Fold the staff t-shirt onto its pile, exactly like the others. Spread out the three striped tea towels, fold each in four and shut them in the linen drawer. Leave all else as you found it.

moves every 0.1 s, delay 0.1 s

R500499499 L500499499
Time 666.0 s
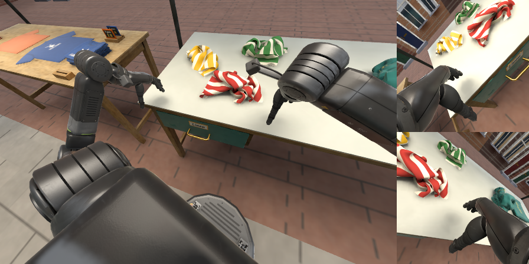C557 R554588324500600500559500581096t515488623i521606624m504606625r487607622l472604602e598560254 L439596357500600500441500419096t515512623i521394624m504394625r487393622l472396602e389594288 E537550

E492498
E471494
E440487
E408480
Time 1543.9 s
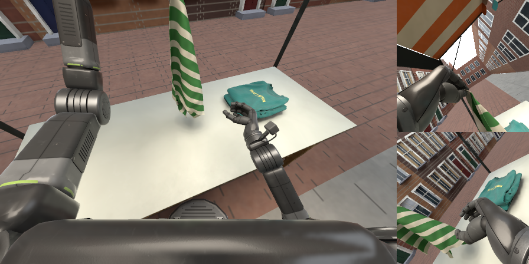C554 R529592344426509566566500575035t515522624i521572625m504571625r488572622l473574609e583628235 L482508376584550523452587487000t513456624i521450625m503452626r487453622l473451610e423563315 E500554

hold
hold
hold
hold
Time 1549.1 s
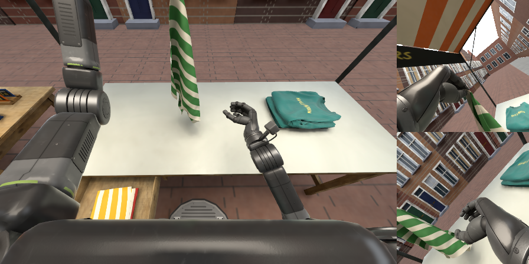C554 R529592344426509566566500575035t515522624i521572625m504571625r488572622l473574609e583627235 L482508376584550523452587487000t513456624i521450625m503452626r487453622l473451610e423563315 E500554

hold
hold
hold
hold
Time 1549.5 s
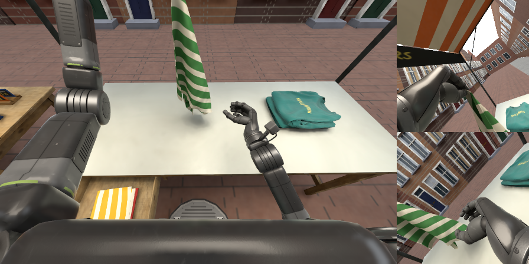C554 R529592344426509566566500575035t515522624i521572625m504571625r488572622l473574609e583627235 L482508376584550523452587487000t513456624i521450625m503452626r487453622l473451610e423563315 E500554

hold
hold
hold
hold
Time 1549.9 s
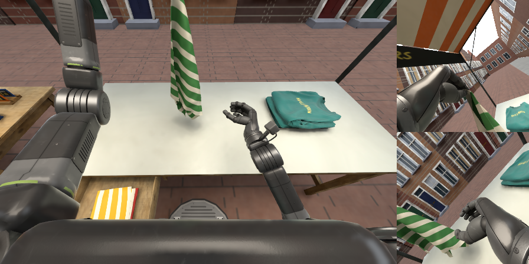C554 R529592344426509566566500575035t515522624i521572625m504571625r488572622l473574609e583627235 L482508376584550523452587487000t513456624i521450625m503452626r487453622l473451610e423563315 E500554

hold
hold
hold
hold
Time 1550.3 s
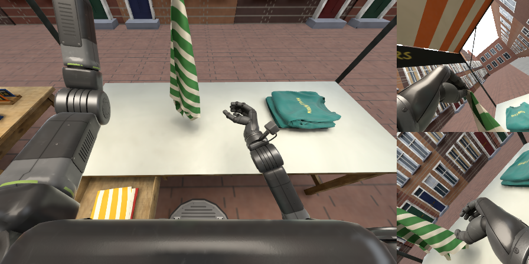C554 R529592344426509566566500575035t515522624i521572625m504571625r488572622l473574609e583627235 L482508376584550523452587487000t513456624i521450625m503452626r487453622l473451610e423563315 E500554

hold
hold
hold
hold
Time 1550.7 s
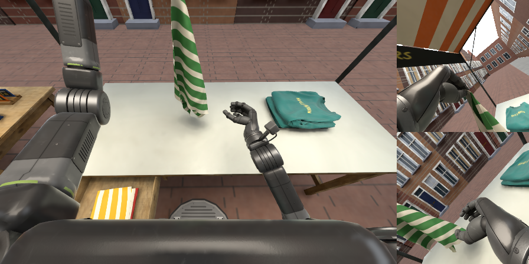C554 R529592344426509566566500575035t515522624i521572625m504571625r488572622l473574609e583627235 L482508376584550523452587487000t513456624i521450625m503452626r487453622l473451610e423563315 E500554

hold
hold
hold
hold
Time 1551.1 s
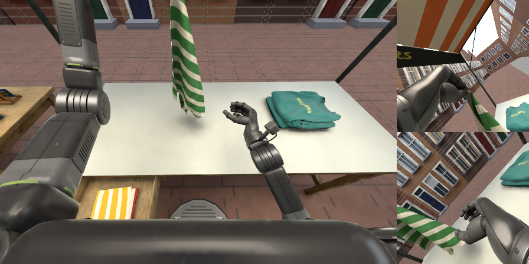C554 R529592344426509566566500575035t515522624i521572625m504571625r488572622l473574609e583627235 L482508376584550523452587487000t513456624i521450625m503452626r487453622l473451610e423563315 E500554

hold
hold
hold
hold
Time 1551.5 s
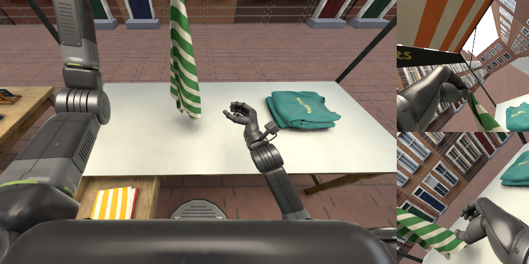C554 R529592344426509566566500575035t515522624i521572625m504571625r488572622l473574609e583627235 L482508376584550523452587487000t513456624i521450625m503452626r487453622l473451610e423563315 E500554

hold
hold
hold
hold
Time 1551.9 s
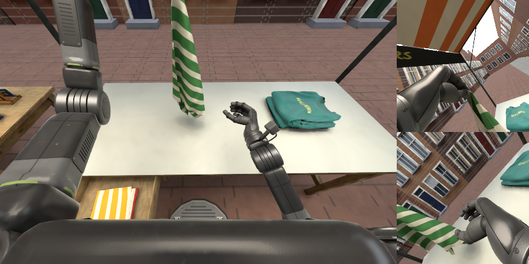C554 R529592344426509566566500575035t515522624i521572625m504571625r488572622l473574609e583627235 L482508376584550523452587487000t513456624i521450625m503452626r487453622l473451610e423563315 E500554

hold
hold
hold
hold
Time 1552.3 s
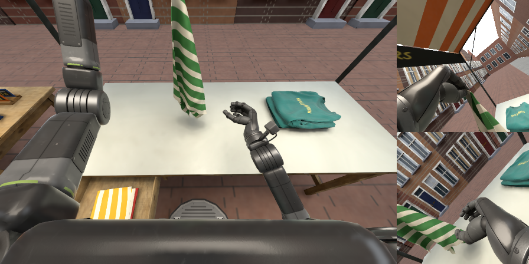C554 R529592344426509566566500575035t515522624i521572625m504571625r488572622l473574609e583627235 L482508376584550523452587487000t513456624i521450625m503452626r487453622l473451610e423563315 E500554

hold
hold
hold
hold
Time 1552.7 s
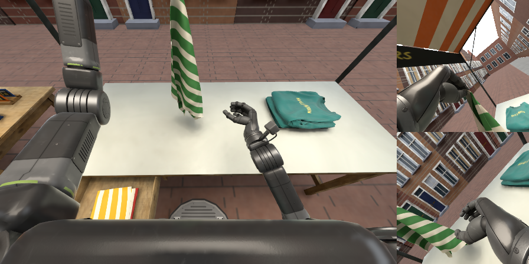C554 R529592344426509566566500575035t515522624i521572625m504571625r488572622l473574609e583627235 L482508376584550523452587487000t513456624i521450625m503452626r487453622l473451610e423563315 E500554

hold
hold
hold
hold
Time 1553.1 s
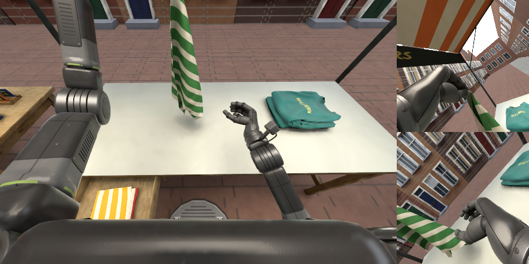C554 R529592344426509566566500575035t515522624i521572625m504571625r488572622l473574609e583627235 L482508376584550523452587487000t513456624i521450625m503452626r487453622l473451610e423563315 E500554

hold
hold
hold
hold
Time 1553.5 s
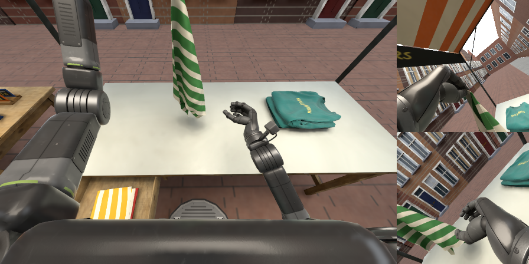C554 R529592344426509566566500575035t515522624i521572625m504571625r488572622l473574609e583627235 L482508376584550523452587487000t513456624i521450625m503452626r487453622l473451610e423563315 E500554

hold
hold
hold
hold
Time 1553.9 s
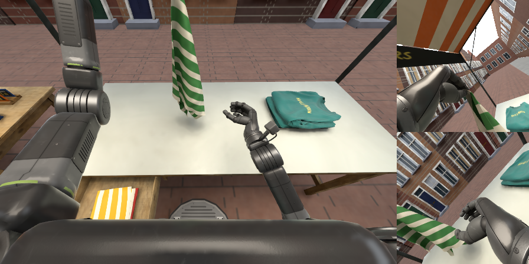C554 R529592344426509566566500575035t515522624i521572625m504571625r488572622l473574609e583627235 L482508376584550523452587487000t513456624i521450625m503452626r487453622l473451610e423563315 E500554

hold
hold
hold
hold
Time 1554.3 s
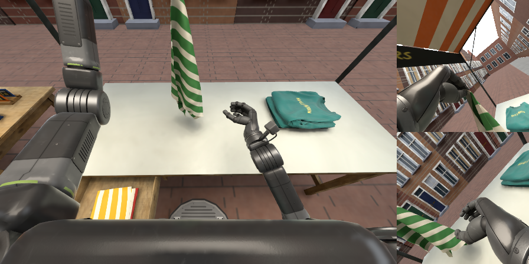C554 R529592344426509566566500575035t515522624i521572625m504571625r488572622l473574609e583627235 L482508376584550523452587487000t513456624i521450625m503452626r487453622l473451610e423563315 E500554

hold
hold
hold
hold
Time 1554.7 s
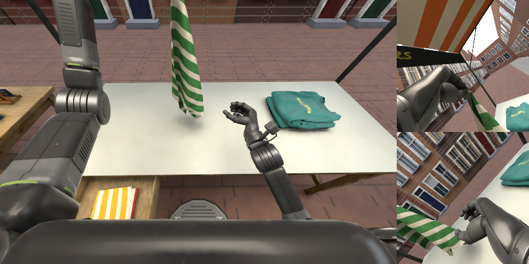C554 R529592344426509566566500575035t515522624i521572625m504571625r488572622l473574609e583627235 L482508376584550523452587487000t513456624i521450625m503452626r487453622l473451610e423563315 E500554

hold
hold
hold
hold
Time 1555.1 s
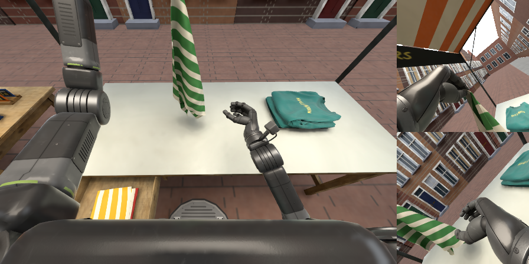C554 R529592344426509566566500575035t515522624i521572625m504571625r488572622l473574609e583627235 L482508376584550523452587487000t513456624i521450625m503452626r487453622l473451610e423563315 E500554

hold
hold
hold
hold
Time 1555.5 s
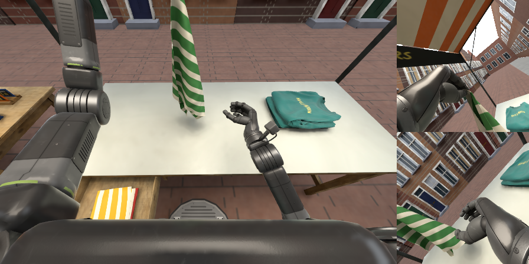C554 R529592344426509566566500575035t515522624i521572625m504571625r488572622l473574609e583627235 L482508376584550523452587487000t513456624i521450625m503452626r487453622l473451610e423563315 E500554

hold
hold
hold
R494500499500501500500t500503500i500499500m500498500r500498500l500498500
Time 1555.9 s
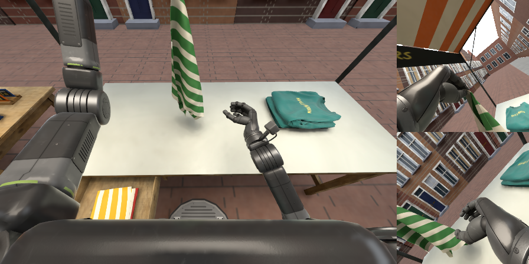C554 R529592344426509566566500575035t515522624i521572625m504571625r488572622l473574609e583627235 L482508376584550523452587487000t513456624i521450625m503452626r487453622l473451610e423563315 E500554

R487500499500502500500m500499500
R480500498500504500500t501511498i500495499m500497499
R477501498500505500500t500501500i500501500m500499500
R475502498500505500500t500507499i500497500m500497500e468507499
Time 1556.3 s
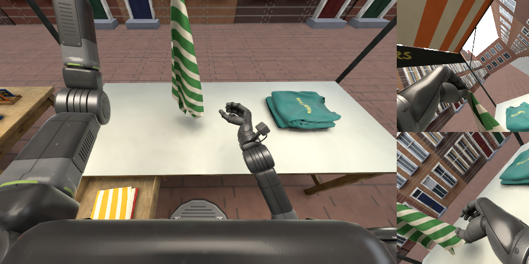C554 R523592344428509569569500572026t516528623i521569624m504569625r488570622l473572609e575630235 L482508376584550523452587487000t513456624i521450625m503452626r487453622l473451610e423563315 E500554

R476501498500504500500t499495501i500501501m500501500e477504503
R477500498501504500500m500501500e480503505
R477501498500505500500e481502505
R477501498500505500500e483501507
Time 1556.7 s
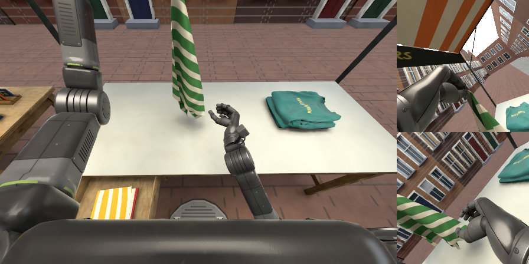C554 R512593343434509574575500566030t515525624i521569625m504569625r488570622l473572609e561632236 L482508376584550523452587487000t513456624i521450625m503452626r487453622l473451610e423563315 E500554

R478501498500505500500e484501507
R478502498500504500500e486501509
R478501499500504500500e488500511
R478501501500504500500e489499515
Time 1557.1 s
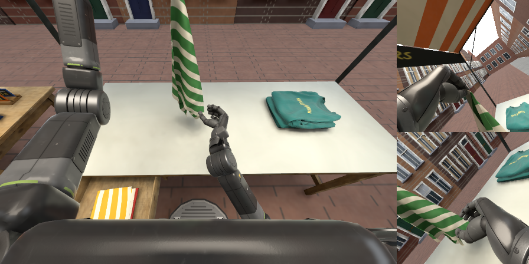C554 R504594343438509578578500562030t515524624i521569625m504569625r488570622l473572609e557633238 L482508376584550523452587487000t513456624i521450625m503452626r487453622l473451610e424563315 E500554

R478501504501504500500e490499519
R478502507500503501500e491498522
R479502510500503501500e491497525
R480501512500503500500e491496527
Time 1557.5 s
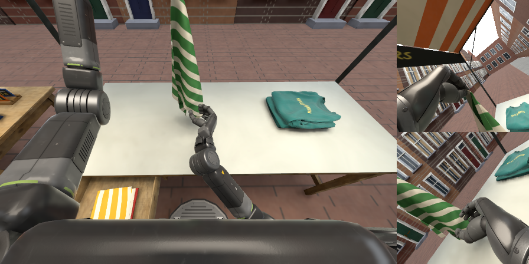C554 R494595346443508582582500557030t515524624i521570625m504569625r488570622l473572609e551632249 L482508376584549523452587487000t513456624i521450625m503452626r487453622l473451610e424563315 E500554

R481501512500503500500e492495528
R483500513e494493528
R484499514e496492529
R485498514e498490529
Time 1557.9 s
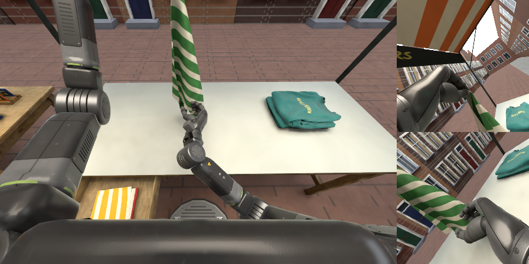C554 R487595352446508584584500555030t515524624i521570625m504569625r488570622l473572609e549630257 L482508376584549523452587487000t513456624i521450625m503452626r487453622l473451610e424563315 E500554

R486499515e498489529
R487499517e498488529
R488499517e498487528
R491498515e498488523
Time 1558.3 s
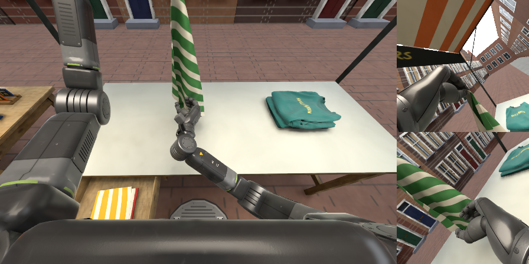C554 R480595360446508584584500555030t515524624i521570625m504569625r488570622l473572609e547624272 L482508376584549523452587487000t513456624i521450625m503452626r487453622l473451610e424563315 E500554

R494499511e499491517
R498499505e499495509
Re500498504
hold
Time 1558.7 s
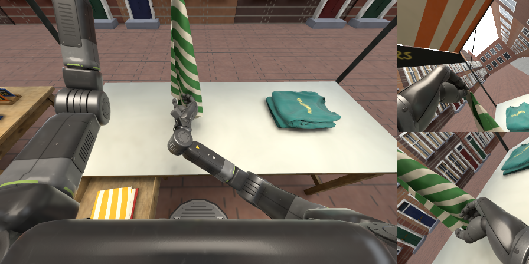C554 R478596363446509583584500555030t515524624i521570625m504569625r488570622l473572609e547622276 L482508376584549523452587487000t513456624i521450625m503452626r487453622l473451610e424563315 E500554

hold
hold
hold
hold
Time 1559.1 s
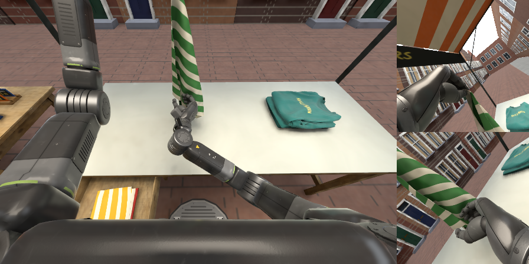C554 R478595363445509583584500555030t515524624i521569625m504569625r488570622l473572609e547622277 L482508376584549523452587487000t513456624i521450625m503452626r487453622l473451610e424563315 E500554

hold
hold
hold
hold
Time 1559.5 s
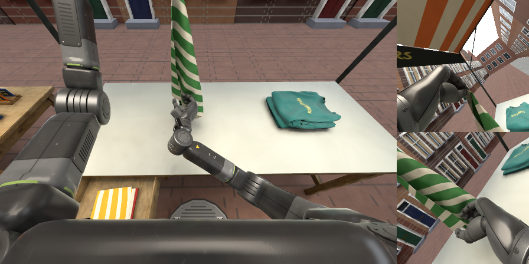C554 R478595363445509583584500555030t515524624i521569625m504569625r488570622l473572609e547622277 L482508376584549523452587487000t513456624i521450625m503452626r487453622l473451610e424563315 E500554

hold
hold
hold
hold
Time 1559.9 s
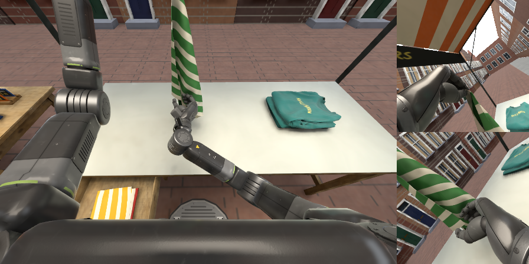C554 R478595363445509583584500555030t515524624i521570625m504569625r488570622l473572609e547622276 L482508376584549523452587487000t513456624i521450625m503452626r487453622l473451610e424563315 E500554

hold
hold
hold
hold
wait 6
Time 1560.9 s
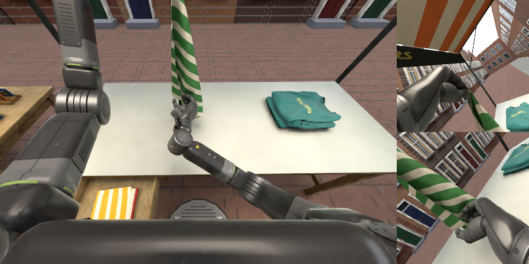C554 R478595363445509583584500555030t515524624i521570625m504569625r488570622l473572609e547622276 L482508376584549523452587487000t513456624i521450625m503452626r487453622l473451610e424563315 E500554

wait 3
R499499500e499498504
R497499502e500495508
R496499502e500494510
R497500502e500494509
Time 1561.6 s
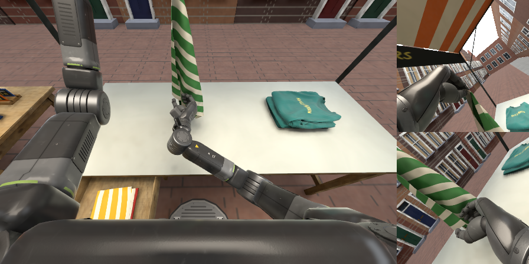C554 R477595363445508583584500555030t515524624i521569625m504569625r488570622l473572609e547621278 L482508376584549523452587487000t513456624i521450625m503452626r487453622l473451610e424563315 E500554

Re500496506
hold
hold
hold
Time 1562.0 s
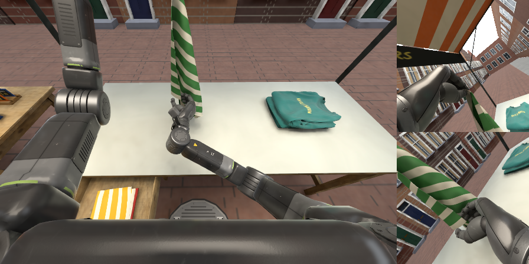C554 R476596364446509583584500555030t515524624i521570625m504569625r488570622l473572609e548619280 L482508376584549523452587487000t513456624i521450625m503452626r487453622l473451610e424563315 E500554

hold
hold
hold
Rt500501500i500499500m500499500r500498500l500499500
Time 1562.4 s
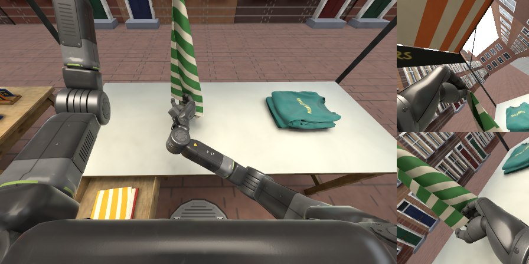C554 R476596364445509583584500555030t515524624i521570625m504569625r488570622l473572609e548619280 L482508376584549523452587487000t513456624i521450625m503452626r487453622l473451610e424563315 E500554

Rt500505500i500495500m500495500r500494500l500495500
hold
Rt500505500i500495500m500495500r500494500l500495500
Rt500504500i500495500m500495500r500494500l500495500
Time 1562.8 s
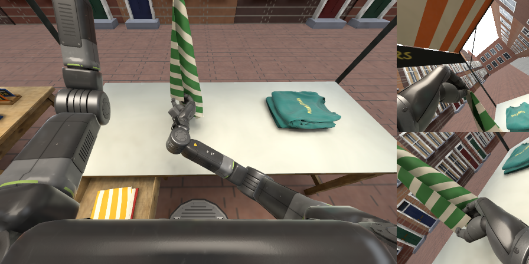C554 R476596364445509583584500555023t515528624i521566625m504565625r488565622l473568609e548619280 L482508376584549523452587487000t513456624i521450625m503452626r487453622l473451610e424563315 E500554

Rt500504500i500495500m500495500r500494500l500495500
Rt500504500i500494500m500495500r500494500l500495500
Rt500504500i500494500m500495500r500494500l500495500
Rt500504500i500494500m500495500r500494500l500495500
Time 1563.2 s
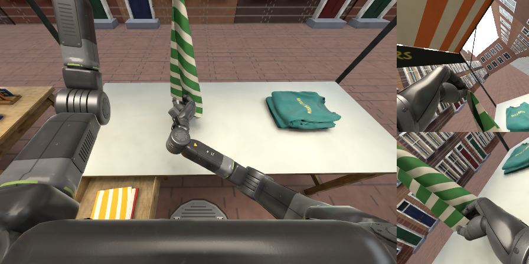C554 R476596364445509583584500555011t515533624i521559626m504559625r488557622l472562609e548619280 L482508376584549523452587487000t513456624i521450625m503452626r487453622l473451610e424563315 E500554

Rt500504500i500494500m500495500r500494499l500495500
Rt500504500i500494500m500495500r500494499l500495500
Rt500505500i500494499m500495500r500494500l500495500
Rt500505500i500494498m500495500l500495500
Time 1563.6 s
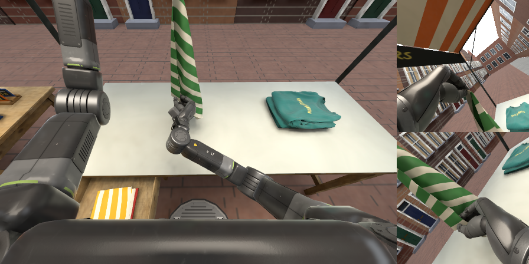C554 R476596364445509583584500555001t515537624i521553626m504553625r487551621l472556609e548619280 L482508376584549523452587487000t513456624i521450625m503452626r487453622l473451610e424563315 E500554

Rt500507499m500494499l500495500
Rt501512496i499492497m501496498
Rt502524491i498486495m501493496
Rt504534484i497480491m501490494
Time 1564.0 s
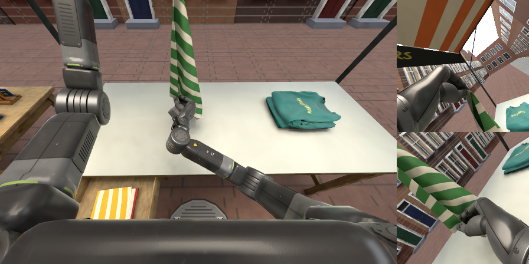C554 R476596364445509583584500555000t515537626i521552626m504551627r487547622l472550609e548619280 L482508376584549523452587487000t513456624i521450625m503452626r487453622l473451610e424563315 E500554

Rt504535484i498479491
Rt504534483
R501499499
Lt504483493i499511495
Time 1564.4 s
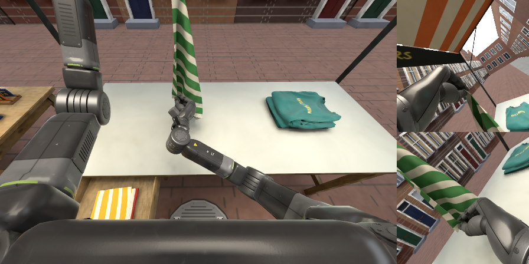C554 R476596364445508583584500555000t513541624i522551626m502550626r488547622l472549609e548619280 L482508376584550523452587487000t513456624i521450625m503452626r487453622l473451610e424563315 E500554

Lt504480492i499513495m501507497
Lt505477490i498514494m502508496
Lt505475488i497516493
Lt505472486i495516492m502509494
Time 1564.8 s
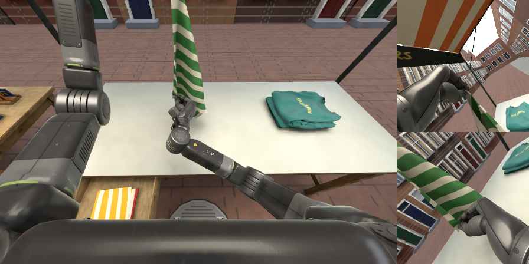C554 R476596364445509583584500555000t513541624i521551626m502550626r488547622l472549609e548619280 L482508376584550523452587487000t514455624i524452625m504452626r487453622l473451610e424563315 E500554

R503498497 Lt505471485m500510494
R505496493 Li495516492
R507494490
R509492487
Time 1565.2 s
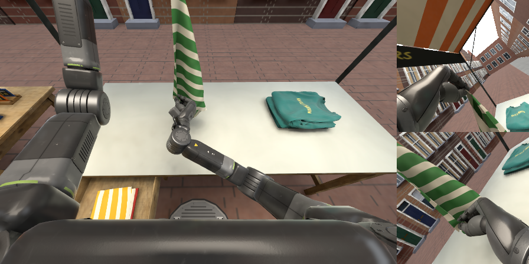C554 R477595362445509583584500555000t512541624i521551626m502550626r488547622l472549609e549620279 L482508376584549523452587487000t514454624i523452625m507451627r487453622l473451610e424563315 E500554

R511491486 Lt503480490i496513494m498509495
R511490485 Lt502488495i497509496m497507496
R510490485
R510490485e507502498 Lm500506497
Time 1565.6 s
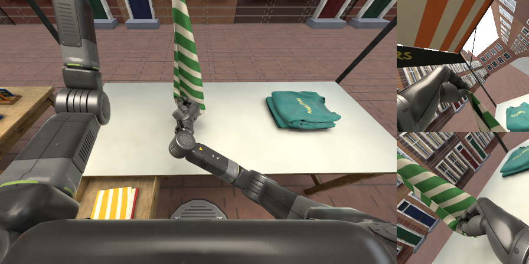C554 R481592358445509583584500555000t512541624i521551626m502550626r488547622l472549609e551621278 L482508376584549523452587487000t514454623i523452625m505451626r487453622l473451610e424563315 E500554

R510490485
R511490486
R509492487
R508494490
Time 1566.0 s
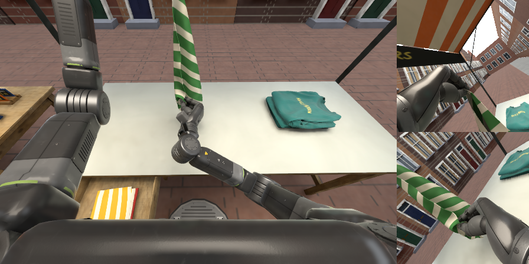C554 R485588352445509583584500555000t512541624i521551626m502550626r488547622l472549609e554622276 L482507376584549523452587487000t513454623i523451625m504451626r487453622l473451610e424563315 E500554

R505496493i497480491
hold
hold
Rt507531485
